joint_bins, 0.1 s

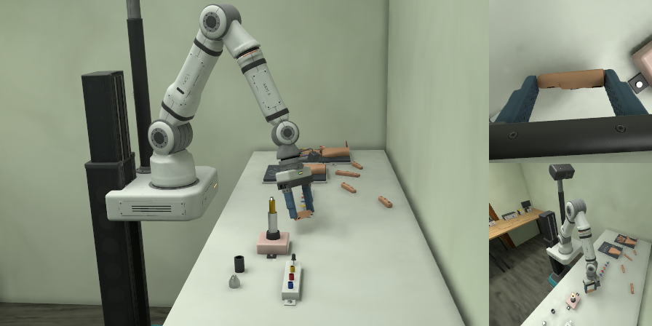R joints 21 26 128 -40 13 49, 484 -199 57, 20 -23 -95, -53 -84 9, 72. Torso joints 494. Base. Camera 561 -1678 581, -15 96 -25, 99 14 -4

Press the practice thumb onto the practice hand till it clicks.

126 129 125 135 132 108 143 128 128 128 128
